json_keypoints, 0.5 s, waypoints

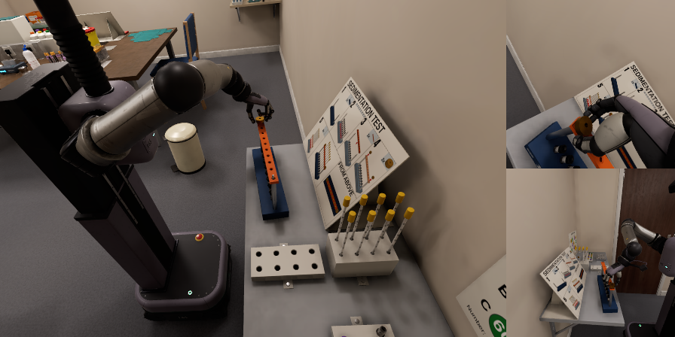R 456 139 973, 0 0 -100, 97 25 0, 32, tips 12 17 104, 20 61 105, 5 61 105, -8 34 55. Base. Camera 470 -620 1437, -6 74 -67, 100 -1 -9
{"arm": {"points": [456.0, 139.3, 1093.0, 431.3, 132.6, 972.9, 481.7, 145.5, 973.1], "thumb": [12.2, 16.8, 104.3], "index": [20.5, 61.4, 105.2], "middle": [5.4, 61.4, 104.9], "ring": [-8.3, 33.7, 55.0]}, "base": [0.0, 0.0, 0.000]}

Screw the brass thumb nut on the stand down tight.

{"arm": {"points": [455.4, 140.4, 1093.8, 437.1, 134.7, 973.8, 474.4, 145.5, 973.9], "thumb": [12.3, 22.3, 104.3], "index": [19.5, 56.4, 105.2], "middle": [5.4, 56.9, 104.9], "ring": [-8.3, 33.8, 54.8]}, "base": [-0.1, -0.1, 0.000]}
